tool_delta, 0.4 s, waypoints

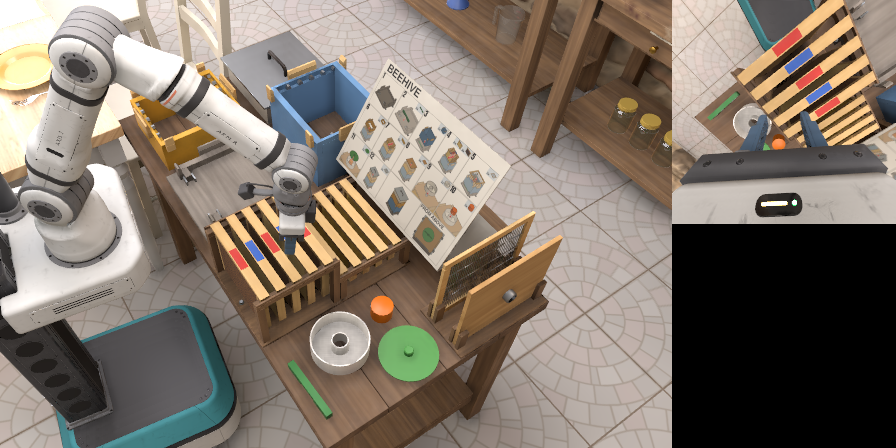R -98 1013 749, -11 99 6, -3 -7 100, 47. Base. Camera 1288, 0 79 61, 100 0 0

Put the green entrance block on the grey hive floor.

R478395560491511550479
